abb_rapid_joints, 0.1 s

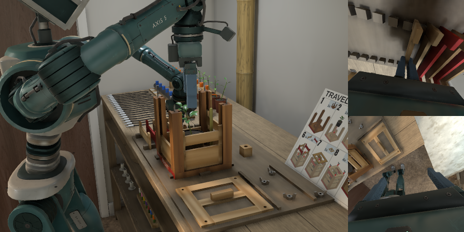R joints 126 56 -97 96 113 -111 43, 423 -299 395, -1 0 -100, 0 -100 0, 110. L joints 98 62 -123 103 80 -78 -29, 412 385 64, -8 25 -97, -95 -30 0, 7. Torso joints 468. Base. Camera 375 -1131 638, 1 94 -33, 100 -3 -4
T_ROB_R: MoveAbsJ [125.6,55.8,-96.9,95.5,112.9,-110.7,42.6], vmax, fine, tool0;
T_ROB_R: g_MoveTo 110.0;
T_ROB_L: MoveAbsJ [98.1,61.9,-122.5,103.3,79.7,-77.5,-29.2], vmax, fine, tool0;
T_ROB_L: g_MoveTo 6.8;
Set_torso [467.8];
Set_base [0.0,0.0,0.0];

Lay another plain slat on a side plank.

T_ROB_R: MoveAbsJ [125.6,55.8,-96.8,95.6,112.9,-110.7,42.6], vmax, fine, tool0;
T_ROB_L: MoveAbsJ [101.7,63.7,-120.5,105.8,81.7,-82.5,-29.9], vmax, fine, tool0;
T_ROB_L: g_MoveTo 0.0;
Set_base [0.0,-0.1,0.0];
